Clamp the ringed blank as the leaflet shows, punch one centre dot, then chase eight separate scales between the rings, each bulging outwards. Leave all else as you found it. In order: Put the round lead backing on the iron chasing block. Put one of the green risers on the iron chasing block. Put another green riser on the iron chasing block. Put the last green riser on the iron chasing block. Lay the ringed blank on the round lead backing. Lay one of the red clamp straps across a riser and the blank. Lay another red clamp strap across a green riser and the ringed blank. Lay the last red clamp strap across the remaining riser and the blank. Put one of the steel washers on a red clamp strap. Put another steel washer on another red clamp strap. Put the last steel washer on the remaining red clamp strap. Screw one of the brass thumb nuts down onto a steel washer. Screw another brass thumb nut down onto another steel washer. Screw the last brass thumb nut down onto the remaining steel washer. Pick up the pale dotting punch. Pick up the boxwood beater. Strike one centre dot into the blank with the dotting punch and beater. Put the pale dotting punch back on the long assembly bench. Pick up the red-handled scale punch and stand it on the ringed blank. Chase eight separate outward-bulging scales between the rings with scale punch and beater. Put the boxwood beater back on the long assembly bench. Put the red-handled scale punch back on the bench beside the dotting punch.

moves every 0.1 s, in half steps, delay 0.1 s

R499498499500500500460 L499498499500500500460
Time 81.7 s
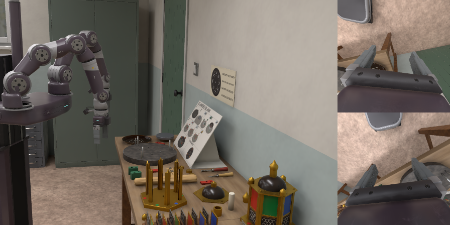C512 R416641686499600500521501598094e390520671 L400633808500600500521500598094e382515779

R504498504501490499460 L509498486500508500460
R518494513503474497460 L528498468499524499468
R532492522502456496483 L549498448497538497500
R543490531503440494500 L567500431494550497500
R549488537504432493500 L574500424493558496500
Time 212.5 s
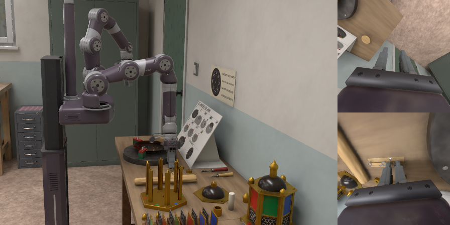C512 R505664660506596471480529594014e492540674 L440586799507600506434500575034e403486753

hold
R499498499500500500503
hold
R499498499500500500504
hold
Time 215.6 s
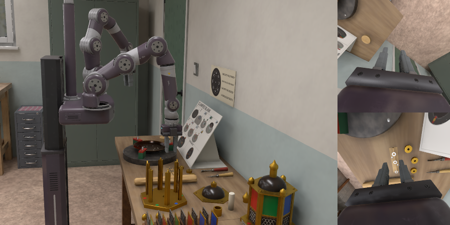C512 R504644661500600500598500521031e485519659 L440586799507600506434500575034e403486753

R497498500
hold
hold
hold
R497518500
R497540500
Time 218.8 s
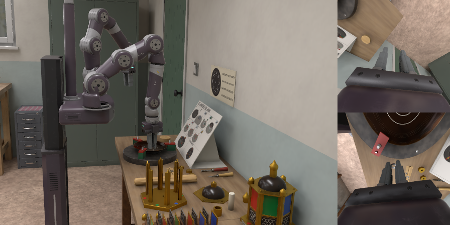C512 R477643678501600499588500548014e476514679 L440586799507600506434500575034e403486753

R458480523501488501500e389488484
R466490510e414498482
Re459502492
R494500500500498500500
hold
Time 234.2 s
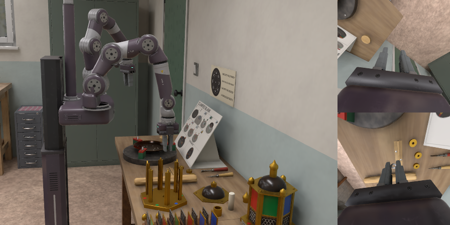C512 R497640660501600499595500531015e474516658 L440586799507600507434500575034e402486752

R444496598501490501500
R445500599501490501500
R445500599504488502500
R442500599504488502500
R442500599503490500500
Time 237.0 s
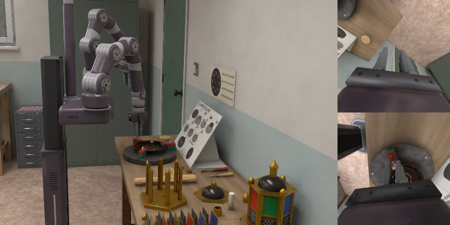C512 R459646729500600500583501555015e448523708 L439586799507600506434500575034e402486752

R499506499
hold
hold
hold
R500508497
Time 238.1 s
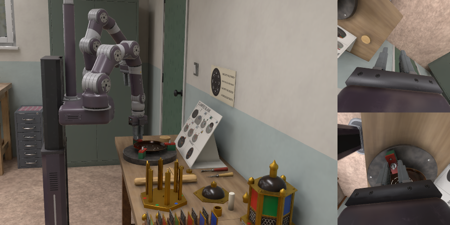C512 R459650729500600500583500555024e449526710 L439586799507600506434500575034e402486752

R507456490500488500500
R523464475500464500500
R538484456500438500500
R547496447500426500500
R548500446499424499500
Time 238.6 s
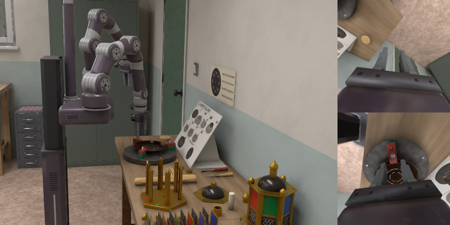C512 R465643723500600501561500579039e453520702 L439586799507600506434500575034e402486752

R548500446499422499500
R545500446499422499500
R547500445499422499500
R547502445499422499500
R548502446499422499500
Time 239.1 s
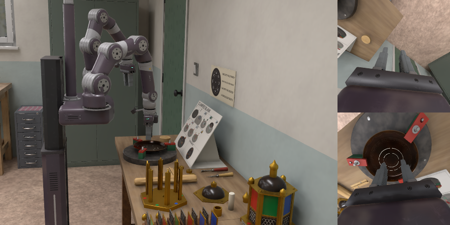C512 R477644710499600501500499600039e461520694 L439586799507600506434500575034e402486752

R548500446499422499500
R548500446499422499500
R548500446497422497500
R547500445497422497500
R547500445499422499500
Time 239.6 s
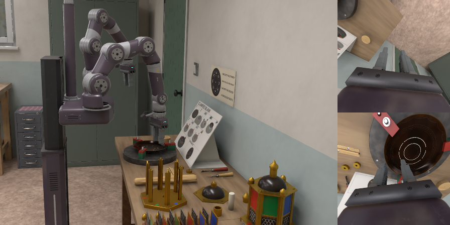C512 R491644695499600500429499570039e471521682 L440586799507600506434500575034e402486752

R548500446499422499500
R548500446499422499500
R548500446499422499500
R548500446499424499500
R548500446499424499500
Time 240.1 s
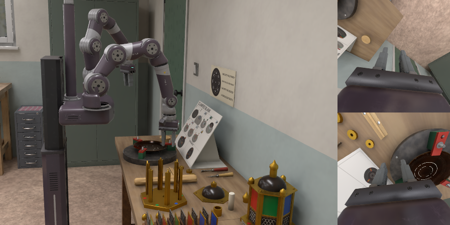C512 R504644681499600500400499505039e478523671 L440586799507600506434500575034e402486752

R545500446497424497500
R544500447497424497500
R541500453499432499500
R532500464499448499500
R522500474499464499500
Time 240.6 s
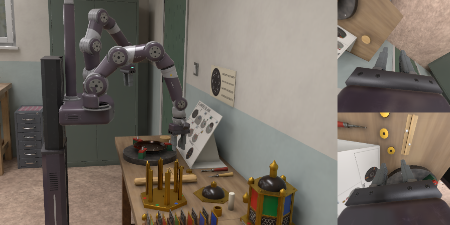C512 R516645668500600500418500443039e483526663 L440586799507600506434500575034e402486752

R509498486499480499500
hold
hold
hold
hold
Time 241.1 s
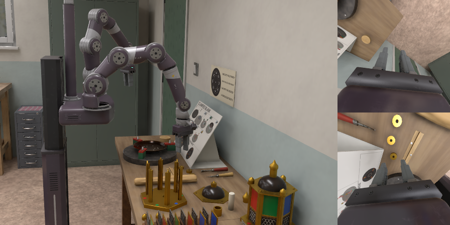C512 R518645666500600500426500433039e483526662 L440586799507600506434500575034e402486752

hold
R499518501
R498538504
R497556506
R497564506
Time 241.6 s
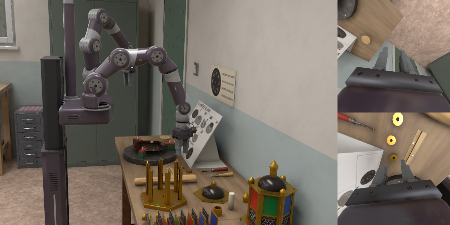C512 R518652666500600499426500433039e486533663 L440586799507600506434500575034e402486752

R497562503
R497554500
R499542499
R499530499
R497516500
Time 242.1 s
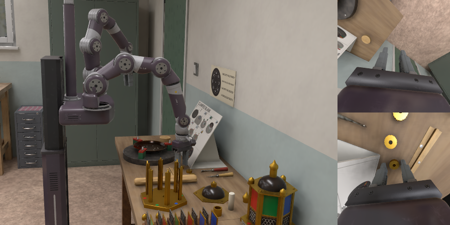C512 R517666667500600499426499433039e490544663 L440586799507600506434500575034e402486752

hold
hold
R499498499500500500461
hold
hold
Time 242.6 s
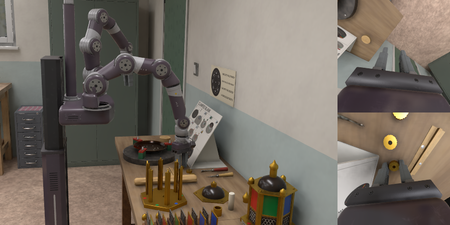C512 R517667667500600499426500433027e490545663 L440586799507600506434500575034e402486752

hold
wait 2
R497474500
R493448504
R470436515500494500500
R443436530501486501500
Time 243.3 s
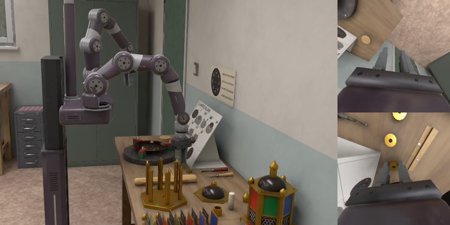C512 R515658668501600499427500431027e487536664 L440586799507600507434500575034e402486752

R425442540501482501500
R418448545501482501500
R417450546500480503500
R417450546500480503500
R420452543501480501500
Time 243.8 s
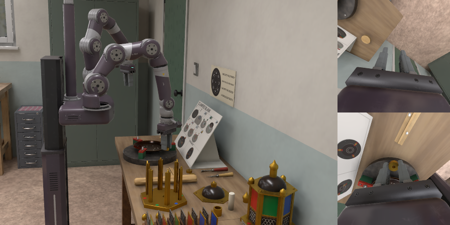C512 R495644680501600500440500420027e473520673 L440586799507600506434500575034e402486752

R423456540501482501500
R440466530501486501500
R458476520500490503500
R477488511
hold
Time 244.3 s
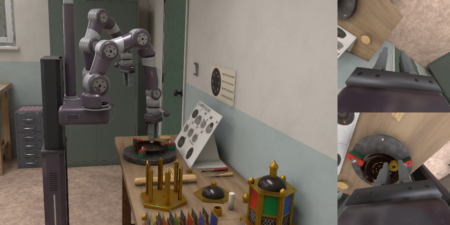C512 R481636687500600500449500414027e463511678 L439586799507600506434500575034e402486752

hold
hold
B499500500
B490500500
R499498499 B476501500
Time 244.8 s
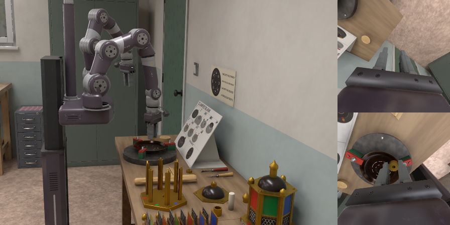C512 R480636687499600500449499414027e462511677 L439586799507600506434500575034e401486752

B466501499
B466501499
B477500500
R506502500500500500500
hold
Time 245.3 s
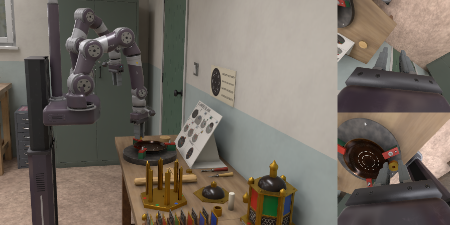C512 R464635684501600500449500414027e448511675 L422586795508599507434500575034e388486749

hold
hold
hold
hold
hold
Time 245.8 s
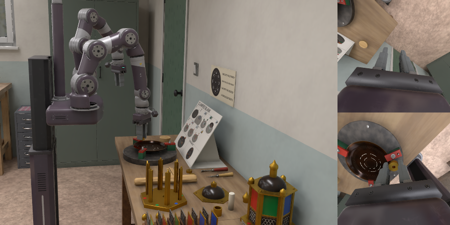C512 R466636684500600500449500414027e449511675 L425586796507600506434500575034e388486749

hold
hold
hold
R506516497
R510532496
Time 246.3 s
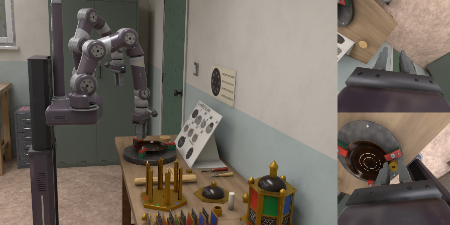C512 R468637684500600500449500414027e450513675 L426586796507600506434500575034e388486750

R510536496
R507528499
R503522500
R499516499
R496514498
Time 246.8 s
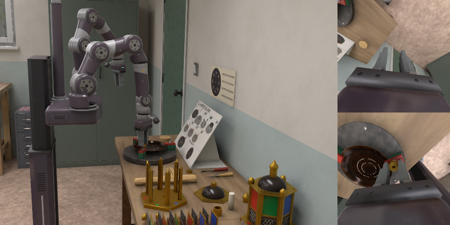C512 R469645684500600500449500414027e455519677 L426586796507600506434500575034e388486749

R499512499
R500514500
R500512500
R500506500
hold
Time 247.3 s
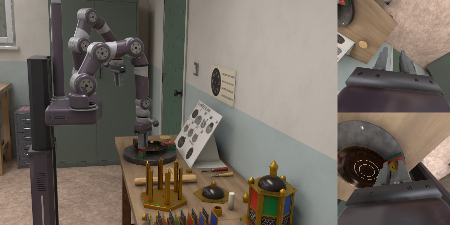C512 R469648684500600499449499414026e456522678 L425586796507600506434500575034e388486750

hold
R500504500501546499500
R500504500501592499500
R500504500500610500500
R501504501501612501500
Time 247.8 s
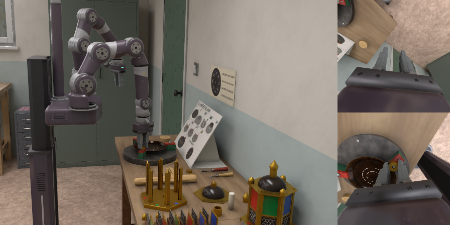C512 R469648684500600499413500451026e456522678 L425586796507600506434500575034e388486750

R501504501503614500500e501504499
R501504501501614499500
R501504501500614500500e499504501 Le499500499
R501502501501612499500
R501502501501612499500
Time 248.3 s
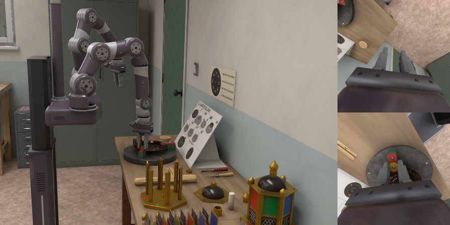C512 R469648684500600500414500551026e456522677 L425586796507600506434500575034e388486749

R503502503503612500500
R503502503503612500500
R503502503501614499500e507502502
R504502502500614500500
R504502502503612500500
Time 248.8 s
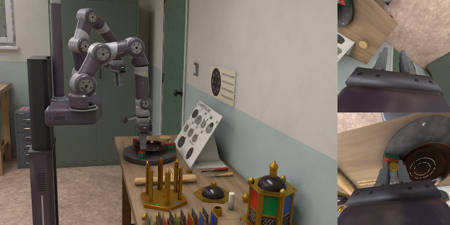C512 R469648684500600500490500599026e457522678 L425586796507600506434500575034e388486749

R504502502501614499500e503500503
R504502502501614499500
R504502502501612499500
R503502500501612499500e506502500
R503502500501614499500
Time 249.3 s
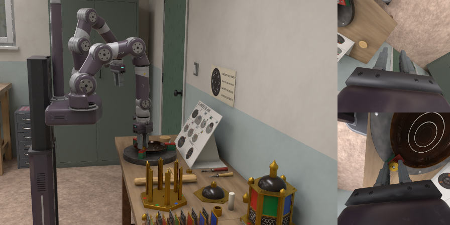C512 R469648684499600500580501559026e458522678 L425586796507600506434500575034e388486750

R503502500501614499500e503502500
R503502500501614499500
R503502500501612499500
R503502500500612500500
R501502499500606500500
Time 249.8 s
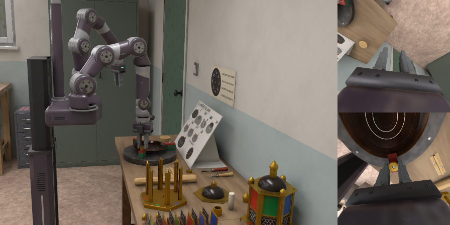C512 R469648684500600500587500451026e461521680 L425586796507600506434500575034e388486749

R501502499500566500500
hold
hold
R500500497
hold
